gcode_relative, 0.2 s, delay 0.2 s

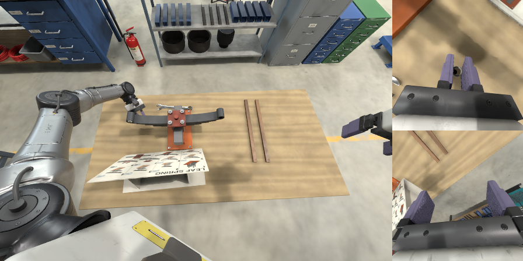R 530 -330 1237, 0 0 -100, 0 -100 0, 94. L 398 471 868, -38 -66 -65, -87 50 0, 17. Base. Camera 211 26 1594, 33 17 -93, 46 -89 0

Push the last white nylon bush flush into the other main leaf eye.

T2 G91 G1 X3.1 Y-2.1 Z21.0 A-1.9 B-3.9 C-3.9 S0.0
